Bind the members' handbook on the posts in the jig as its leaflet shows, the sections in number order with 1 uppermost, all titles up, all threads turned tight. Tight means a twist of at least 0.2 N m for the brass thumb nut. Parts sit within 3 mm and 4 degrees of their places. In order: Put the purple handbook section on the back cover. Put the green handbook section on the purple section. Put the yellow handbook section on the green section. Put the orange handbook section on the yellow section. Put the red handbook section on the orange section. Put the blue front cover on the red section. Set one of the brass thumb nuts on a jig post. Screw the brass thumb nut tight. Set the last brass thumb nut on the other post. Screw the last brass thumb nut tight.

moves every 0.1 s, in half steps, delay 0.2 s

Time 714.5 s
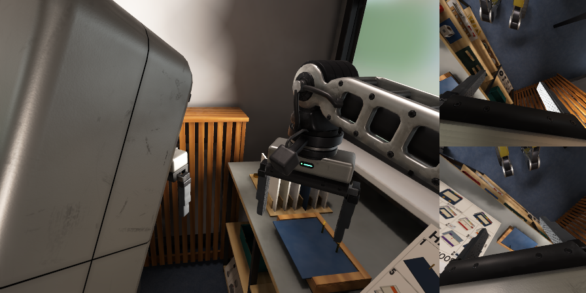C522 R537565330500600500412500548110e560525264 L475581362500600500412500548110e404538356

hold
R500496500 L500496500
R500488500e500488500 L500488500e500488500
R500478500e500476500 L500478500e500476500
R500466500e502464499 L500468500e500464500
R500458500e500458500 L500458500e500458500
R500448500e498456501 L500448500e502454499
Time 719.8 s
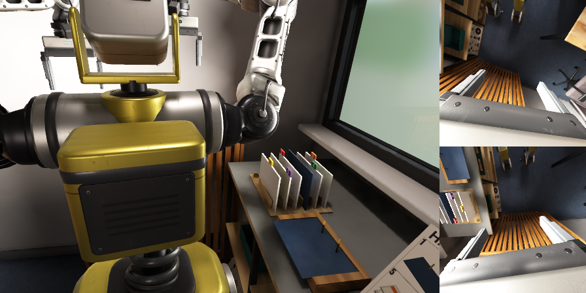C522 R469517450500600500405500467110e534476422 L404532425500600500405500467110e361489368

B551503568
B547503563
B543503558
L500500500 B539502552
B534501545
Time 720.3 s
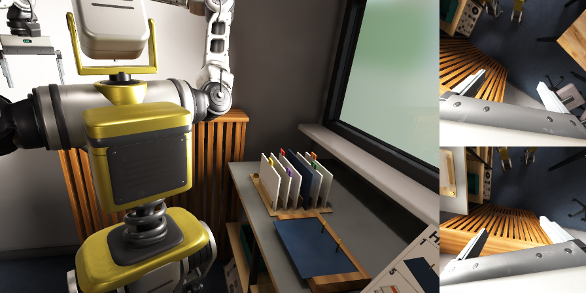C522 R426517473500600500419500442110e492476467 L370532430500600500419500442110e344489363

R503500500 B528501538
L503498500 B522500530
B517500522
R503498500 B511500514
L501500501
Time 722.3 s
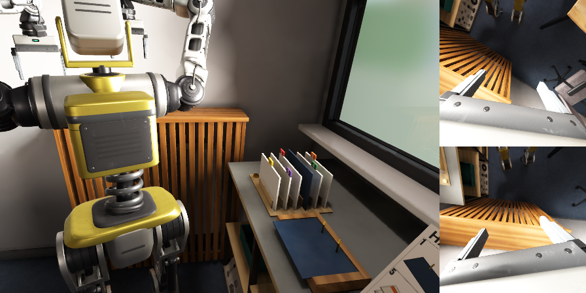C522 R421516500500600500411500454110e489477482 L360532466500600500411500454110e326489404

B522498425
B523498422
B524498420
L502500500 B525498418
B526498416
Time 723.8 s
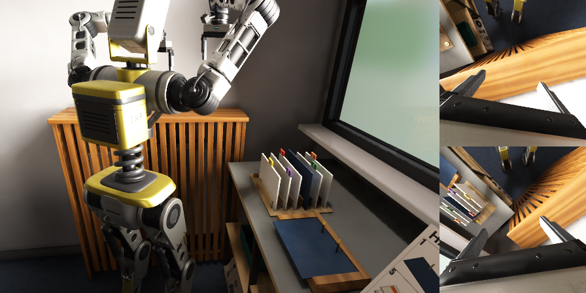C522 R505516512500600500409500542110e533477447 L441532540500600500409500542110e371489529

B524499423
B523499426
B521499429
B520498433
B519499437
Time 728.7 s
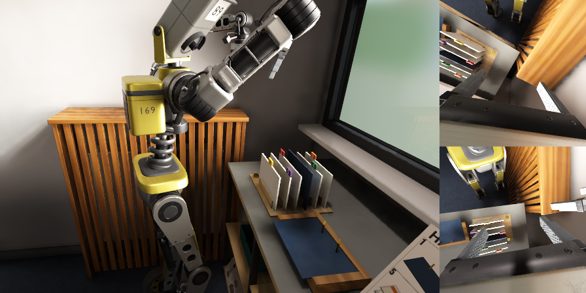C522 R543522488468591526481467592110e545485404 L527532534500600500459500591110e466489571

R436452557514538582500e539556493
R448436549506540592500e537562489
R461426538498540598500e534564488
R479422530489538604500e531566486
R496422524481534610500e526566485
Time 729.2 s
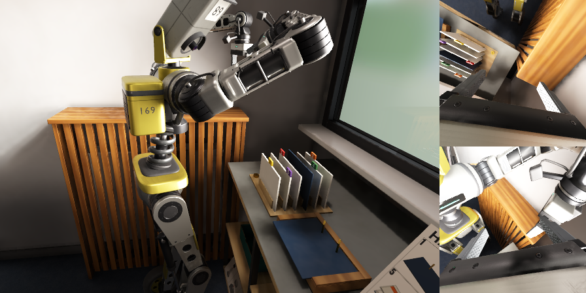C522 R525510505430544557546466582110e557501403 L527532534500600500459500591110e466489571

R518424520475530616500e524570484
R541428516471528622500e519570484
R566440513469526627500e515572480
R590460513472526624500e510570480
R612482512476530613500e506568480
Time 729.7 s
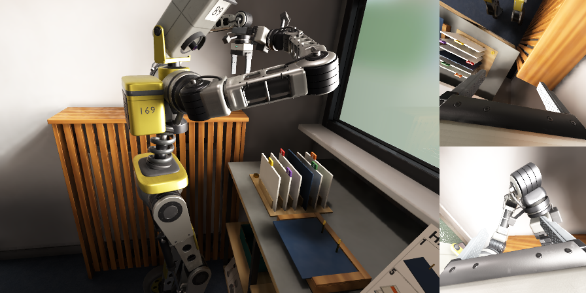C522 R528490511437484576563548562110e562519398 L527532534500600500459500591110e466489571

R626506509480534598500
R636530502480540585500
R639554494479542574500
R635578485477544568500
R624598477471542565500e492554484
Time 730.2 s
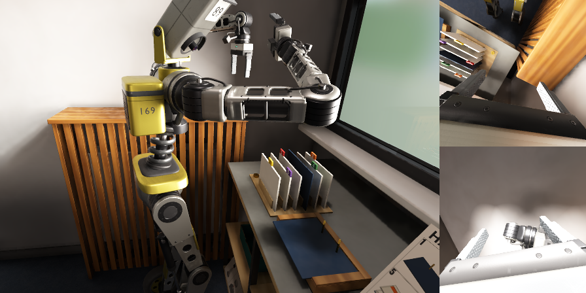C522 R556489513486465593511592537110e563532394 L527532534500600500459500591110e466489571

R607614465468540564500e489552481
R588628456465536563500e487548482
R568634448464532559500e485542478
R547638440461528558500e484540481
R528638434460526556500e483534479
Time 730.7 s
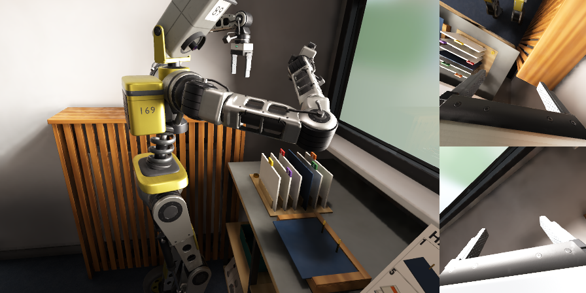C522 R589520504537503593458590514110e559548387 L527532534500600500459500591110e466489571

R510634427460522552500e482530480
R493628424459518550500e482528480
R480616421460516547500e483526482
R470604421461512545500e483522482
R462592423462508542500e483520484
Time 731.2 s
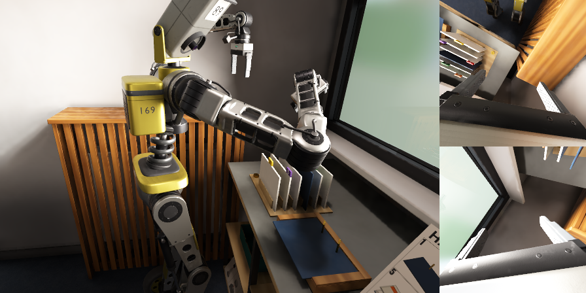C522 R593555485540555573421561498110e554556381 L527532534500600500459500591110e466489571

R455580424465506539500e484518485
R454568426468506535500e484516485
R454556431469504532500e486516489
R457544436472502529500e489510490
R460536444475500523500e489508490
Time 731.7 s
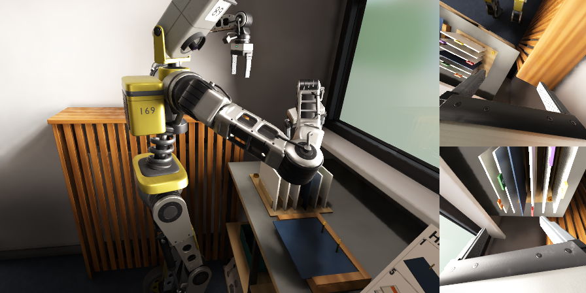C522 R582577465519586548404527490110e550561376 L527532534500600500459500591110e466489571

R465528450478500519500e489508492
R469522457482498517500e492506493
R475516465485498516500e495504494
R481510474488500512500e496504495
R487506482492500506500e497504499
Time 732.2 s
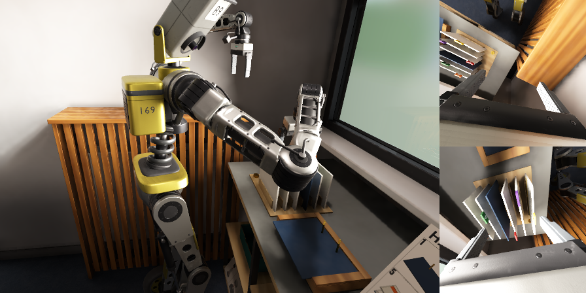C522 R572585451501596530401505487110e547563373 L527532534500600500459500591110e466489571

R491504491
R496502495498500501500
hold
hold
R501504502501500502460
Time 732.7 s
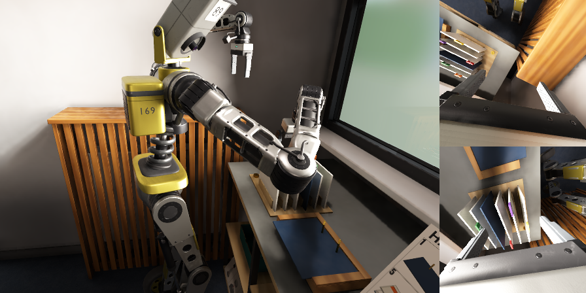C522 R569587447497597525401501487110e546563373 L527532534500600500459500591110e466489571

R501524502500500500460
R501546502500500500460
R500556500500500500460
R500556500500500500463
R500552500
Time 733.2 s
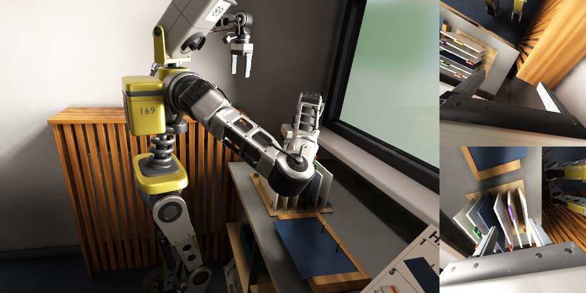C522 R570595447497597525401500487036e544566372 L527532534500600500459500591110e466489571

R500544500
R500530500
R500518500
hold
hold
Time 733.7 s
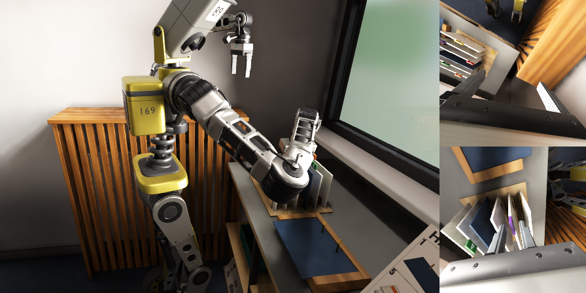C522 R570604447497597525401500487028e542568371 L527532534500600500459500591110e466489571

R500500500500500500472
hold
hold
hold
hold
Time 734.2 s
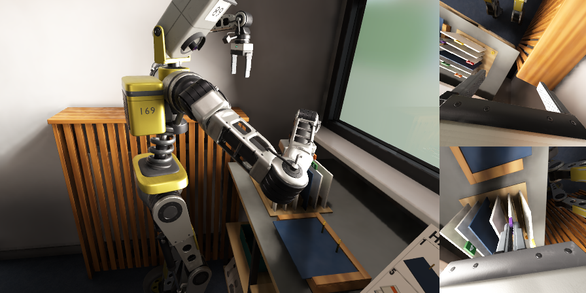C522 R569605447497597525401500486006e541568370 L527532534500600500459500591110e466489571

hold
R500478500
R500454500
R501430502
R500418496499500498500
R495412471492500493500e516448486
R491418443485500487500e501422460
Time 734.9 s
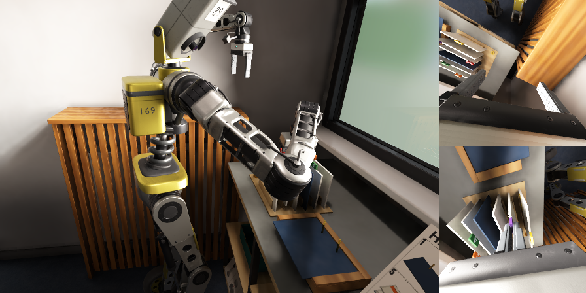C522 R569596447497597524401500487005e544566372 L527532534500600500459500591110e466489571

R486436414478502482500e478414440
R484456395474504477500
R486466385469504477500
R490466385468502480500
R504466386466502480500
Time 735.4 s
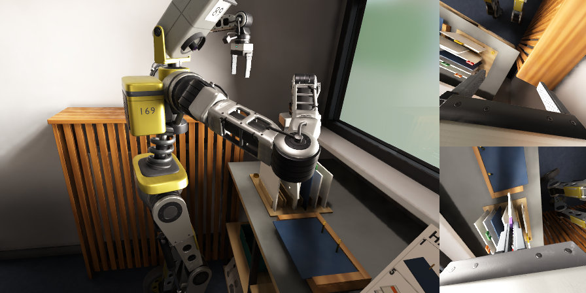C522 R567578430511599508402512487005e541548361 L527532534500600500459500591110e466489571

R518470388468504480500
R535480406471506476500
R552494427475506470500
R565518454482504466500
R570540476489502463500
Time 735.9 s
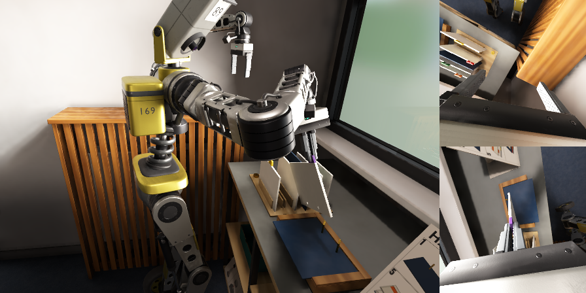C522 R570570401530593479405527485005e523531348 L527532534500600500459500591110e466489571

R565568498497498461500
R554588512502494462500
R539600517506492462500
R525602515511490462500
R509592505514488465500
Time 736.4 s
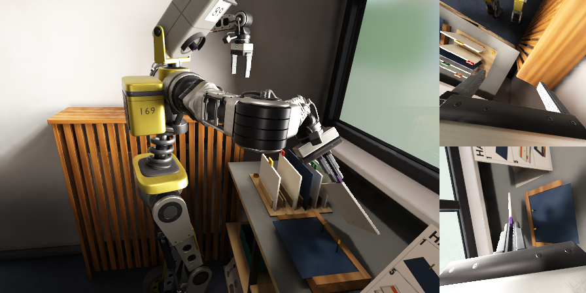C522 R588586395562573472421559482005e523531348 L527532534500600500459500591110e466489571

R496578495515486466500
R485562487516486468500
R474550483517484470500
R464538475517482470500
R455528470515480471500
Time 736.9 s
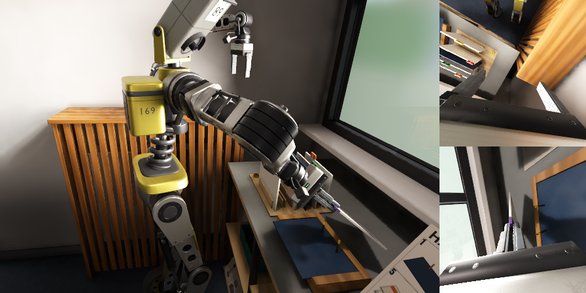C522 R589605395583554487444581483005e523532348 L527532534500600500459500591110e466489571

R446522461516478473500
R438518454516478473500
R436516448514476473500
R435514447514476473500
R440512448516476473500
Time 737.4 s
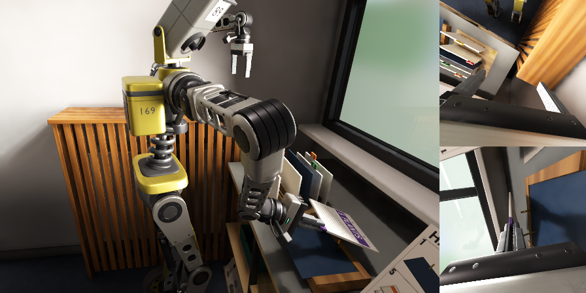C522 R576613385595531510470595488005e522532347 L527532534500600500459500591110e466489571

R447512454516476473500
R459514464513478476500
R469516472509482482500
R484520485
R496524495503498496500
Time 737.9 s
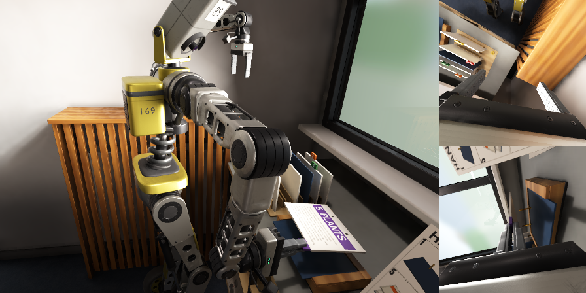C522 R561617372594505535495600498005e522543347 L527532534500600500459500591110e466489571

hold
R501504502
hold
R500500500
hold
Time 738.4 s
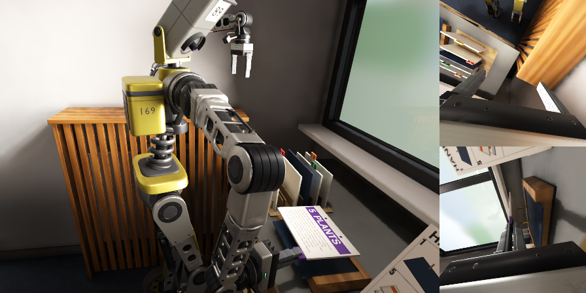C522 R559621370592501539499600500005e521550348 L527532534500600500459500591110e466489571

R503502501
R504506503501498497500
R504506503
R501506502
R501510502
R500516500
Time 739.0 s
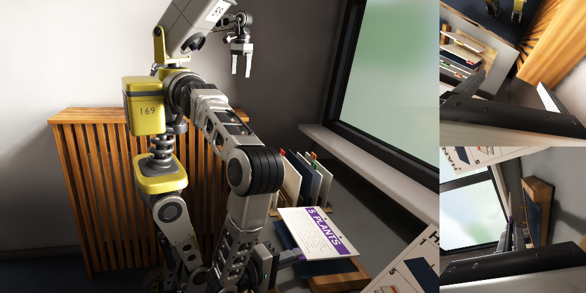C522 R559623370592500539500600500005e521551348 L527532534500600500459500591110e466489571

R500522500
R500526500
R500528500
R500528500
R500522500
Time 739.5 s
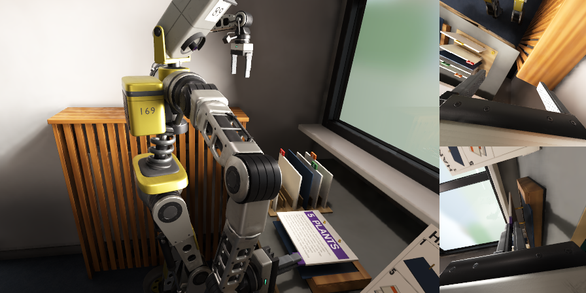C522 R559627371592500540500600500005e520556349 L527532534500600500459500591110e466489571

R500514500
hold
hold
hold
R500500500500500500510
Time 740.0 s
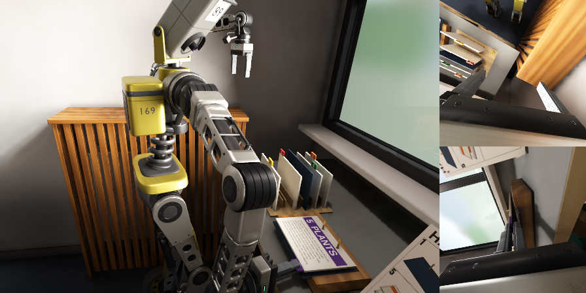C522 R559633371592500539500600500005e519561351 L527532534500600500459500591110e466489571

R500500500500500500506
hold
hold
R498500501
R496500500
R496506500
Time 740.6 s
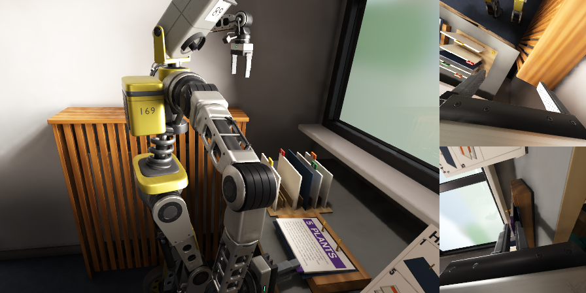C522 R559633371592500539500600500012e519561351 L527532534500600500459500591110e466489571

R497518499500500500503
R495520498
R486510498
R474502497
R467500496
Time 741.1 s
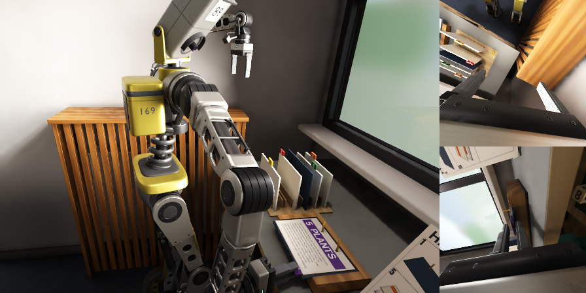C522 R558635370592500539500600500015e518564352 L527532534500600500459500591110e466489571

R470494503500502504513
R479484517498504514500
R491472533496508524500
R503464549495510531500
R521462563495512536500
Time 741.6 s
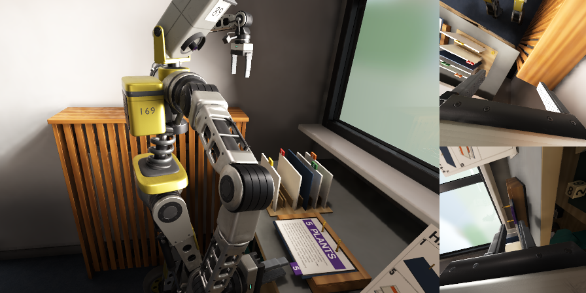C522 R551633372593507537493600499028e518561350 L527532534500600500459500591110e466489571

R537462573493512537500
R549466581493512537500
R555470585493510537500
R556474582496508537500
R551476575498504538500
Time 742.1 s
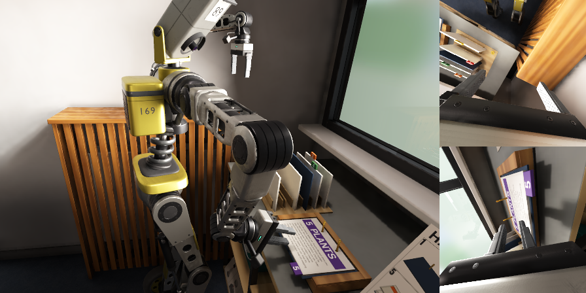C522 R560624391589539524461592495028e522539347 L527532534500600500459500591110e466489571

R545480567500502538500
R537480560501500535500
R531480556502500532500
R527478552502498528500
R523474553503498525500
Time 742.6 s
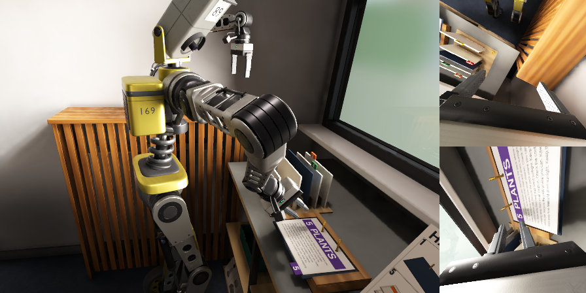C522 R572618409571567521433574495028e522530348 L527532534500600500459500591110e466489571

R521470554505498524500
R524466555503500525500
R527460558502500528500
R533452562501498530500
R540442565501496535500e555576541
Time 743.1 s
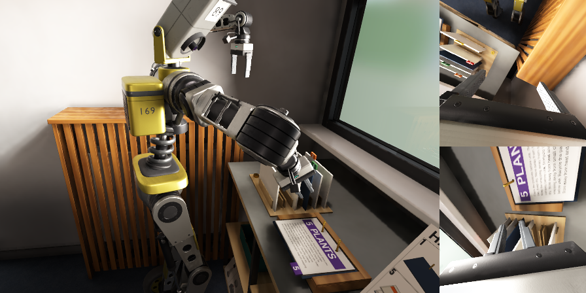C522 R579609424554581524418557496028e525535349 L527532534500600500459500591110e466489571

R545442572501494539500
R548450579502490541500
R548468588501490539500
R544480594498492538500
R534492590496494535500
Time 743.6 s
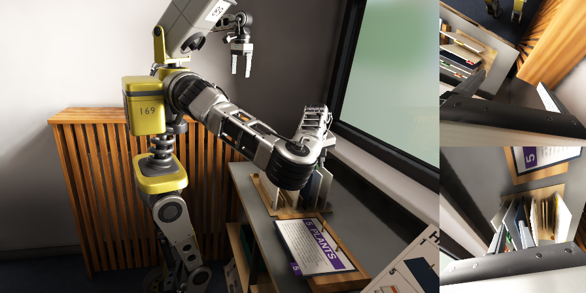C522 R591595443523594527404526491028e541555363 L527532534500600500459500591110e466489571

R525498577496494529500
R515502550498496519500
R506502522499500507500
hold
hold
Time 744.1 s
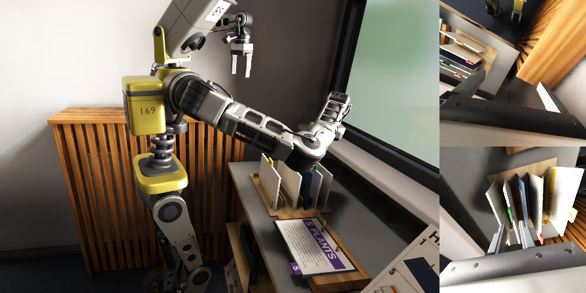C522 R598593462496597525401500485028e558561393 L527532534500600500459500591110e466489571

R502500499500500500500
hold
R500500500
R500512500
R499530498
